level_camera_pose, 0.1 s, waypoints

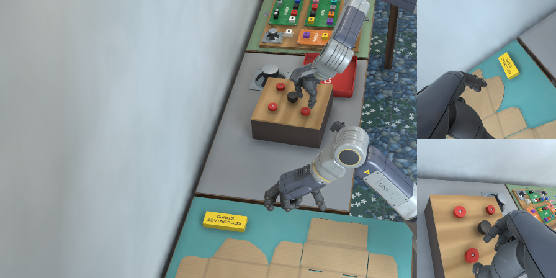R 159 1151 1395, 0 100 0, -44 0 90, 23, tips 15 20 125, 15 73 126, 6 44 74, -10 40 66, -21 39 59. L 92 1125 982, 0 100 0, 99 0 -17, 96, tips 15 12 123, 23 -106 124, 6 -106 125, -10 -40 66, -21 -39 60. Base. Camera 1288, -7 67 74, 100 10 0
R540788599500600500456500590023t500500500i500500500m500500500r500500500l500500500 L523781496500600500599500483096t500500500i500500500m500500500r500500500l500500500 B500500500

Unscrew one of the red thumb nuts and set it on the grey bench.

R539794599t501500500i499499500m500500501r500499500 L523781495500600500599500483096
